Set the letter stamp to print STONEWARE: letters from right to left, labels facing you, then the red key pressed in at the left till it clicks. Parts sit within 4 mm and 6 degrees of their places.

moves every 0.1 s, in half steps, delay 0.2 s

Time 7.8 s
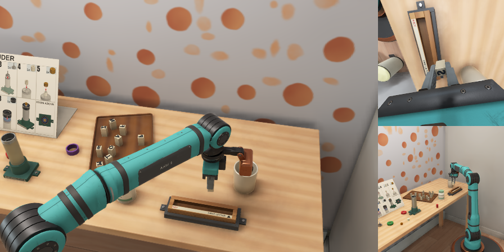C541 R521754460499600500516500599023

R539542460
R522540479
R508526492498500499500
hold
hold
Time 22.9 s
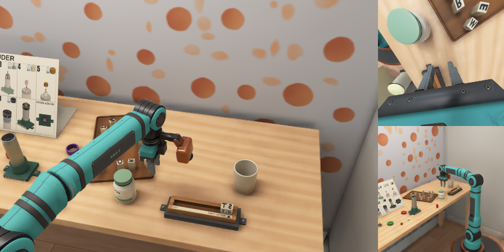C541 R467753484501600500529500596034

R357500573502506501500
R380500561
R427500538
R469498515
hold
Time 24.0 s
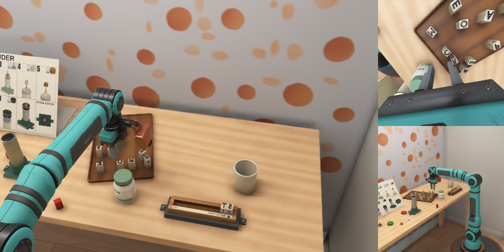C541 R434753501500600500533499594034

R474548585
R502550571
R514542554
R514532539
R508516521
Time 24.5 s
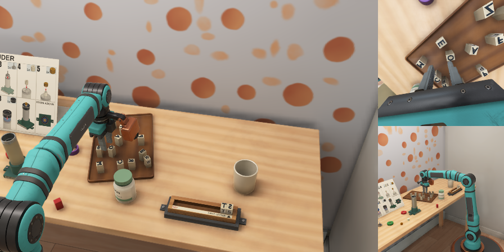C541 R422762521501600500535500594034

R503506508
hold
hold
R499508497
R499520497
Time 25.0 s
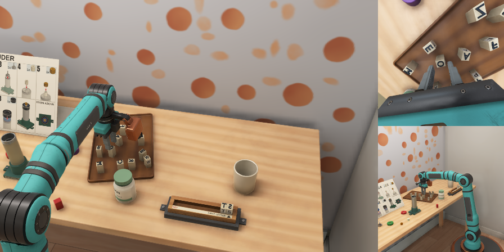C541 R424767526500600500535500594034

R499536497500498500500
R499540497
R499532497
R500520496
hold
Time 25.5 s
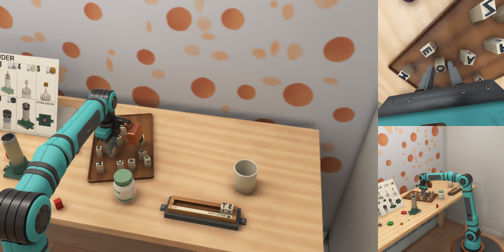C541 R424773526500600500534500594034

hold
hold
R499496497500500500467
hold
hold
hold
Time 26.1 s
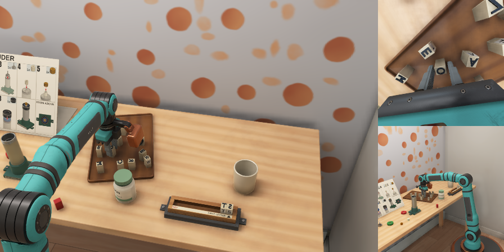C541 R424775526500600500534500594027

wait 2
R499472497
R502444496
R514412487500494500500
R532398472500482500500
R555410454500458500500
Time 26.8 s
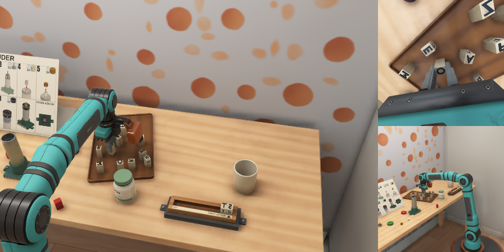C541 R424769526500600500534500594023

R575434439500436500500
R585462430500418500500
R587478429500410500500
R585490430500408500500
R584494432500406500500
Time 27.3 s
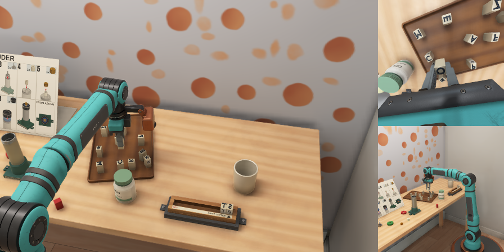C541 R440754514500600500486500599023

R584496432500406500500
R585498430501404498500
R585498430501404498500
R585496430501404498500
R584498432500406500500
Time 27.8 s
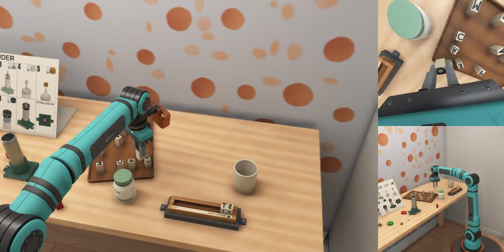C541 R459754499500600500423499564023

R584498432500406500500
R584498432500406500500
R584496432501404498500
R585496430499404497500
R585496430499404497500
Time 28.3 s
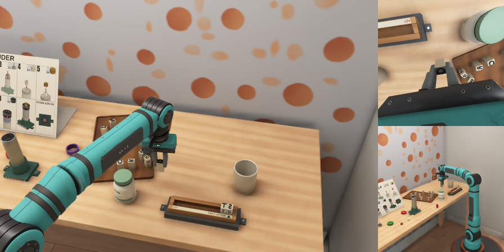C541 R477754486499600501400499504023

R585498430498406499500
R584498432500406500500
R584500432500406500500
R584500432500406500500
R589506430498410499500
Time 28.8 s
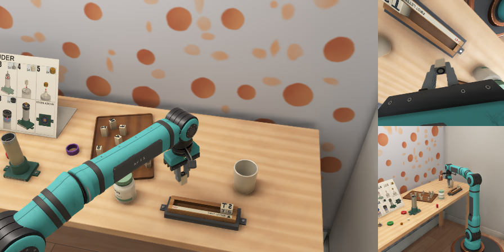C541 R498754469500600501428500431023

R590514428498418499500
R582528435498438499500
R569540447498462499500
R545546467498482499500
R525542483
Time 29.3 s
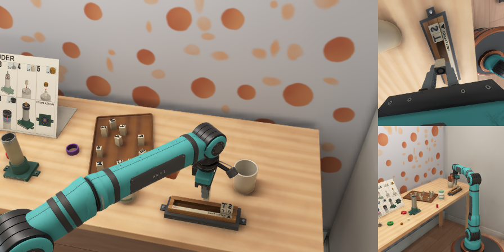C541 R515757456499600501474500404023

R509526493501498498500
R502512496
hold
hold
hold
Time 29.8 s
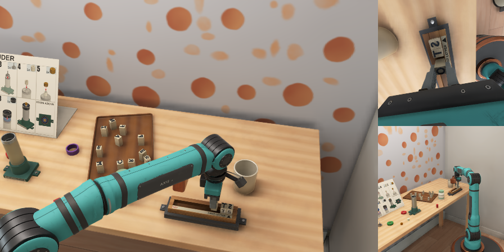C541 R520764453500600500479500402023

R501500498
R502502496
R504506495
R506508496
R506510496
R506510496
R506510496
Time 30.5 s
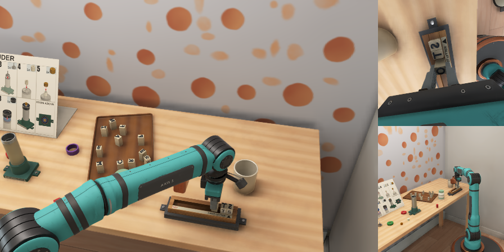C541 R520766453500600500479500402023

R506510496
R504510495
R504508495
R503508497
R503506497
